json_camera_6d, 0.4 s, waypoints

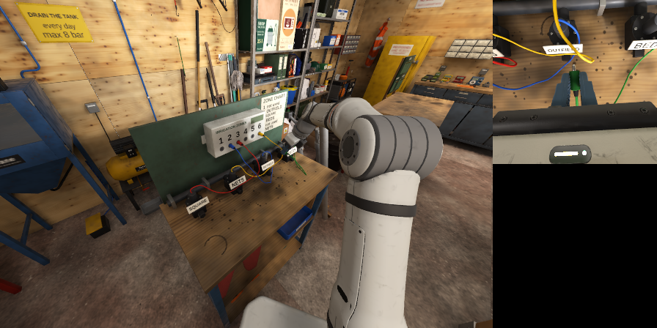R 179 -60 765, -28 53 80, 74 -41 53, 13. Base. Head 18 38. Camera 1482, 0 -79 -61
{"arm": {"position": [0.179, -0.060, 0.765], "rotation": [-0.609, -0.743, 0.276, 0.741, -0.410, 0.532], "gripper": 0.013}, "base": [0.000, 0.000, 0.000], "head": [0.311, 0.659]}

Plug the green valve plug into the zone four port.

{"arm": {"position": [0.089, -0.079, 0.721], "rotation": [-0.644, -0.723, 0.250, 0.704, -0.432, 0.563], "gripper": 0.000}, "base": [0.000, 0.000, 0.001], "head": [0.310, 0.659]}
